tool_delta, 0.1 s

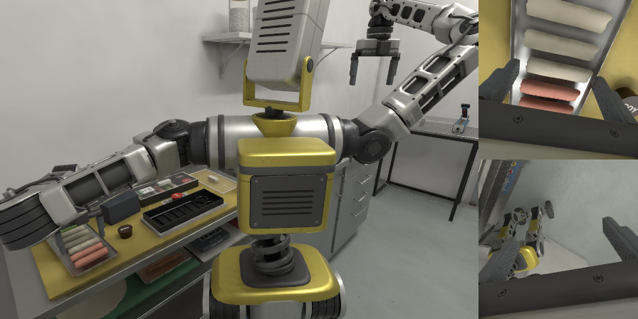R 417 55 860, 0 100 0, 100 0 6, 110. L -461 493 640, -1 100 0, 65 1 76, 96. Base. Camera 537, 0 35 94, 100 0 0

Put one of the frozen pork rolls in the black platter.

R500500500 L501500509500500500500 B500500500
